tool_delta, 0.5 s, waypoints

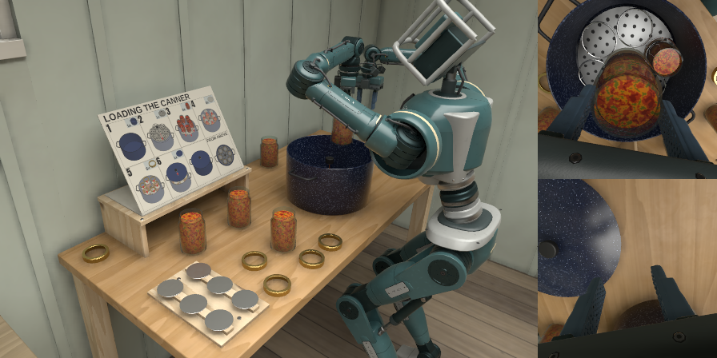R 406 514 1705, 1 100 -1, 83 -1 -55, 50. L 262 439 1389, -1 100 -1, -18 -1 -98, 66. Base. Camera 765, 0 45 89, 100 -1 0

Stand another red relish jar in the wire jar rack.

R500500500500500499500 L562506554500502500490 B500500500
